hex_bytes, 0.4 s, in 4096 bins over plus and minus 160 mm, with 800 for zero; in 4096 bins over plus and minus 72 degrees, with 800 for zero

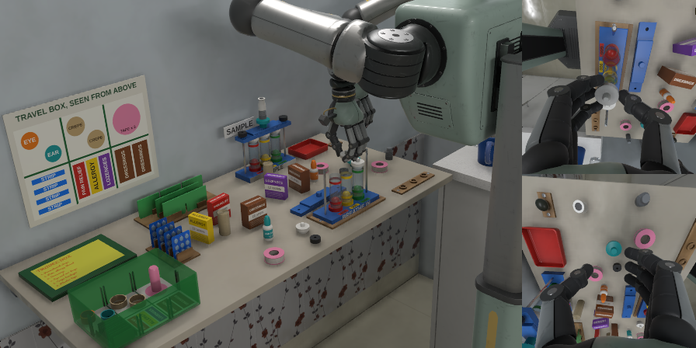R 231 720 1859, -1 100 0, 77 0 -64, 47, tips 0 -33 145, 23 31 146, 0 32 147, -23 31 147. L 178 687 1569, 2 100 -2, -67 3 74, 30, tips 0 22 144, 23 -16 145, 0 -26 147, -23 -16 145. Base. Camera 1759, -3 42 91, 100 6 0

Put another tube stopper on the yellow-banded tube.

800800800800800800A0A80080080080080080080080080080080080080B80480D800800800E008007FC80D80080E7FF80080F7FA800800800800800800
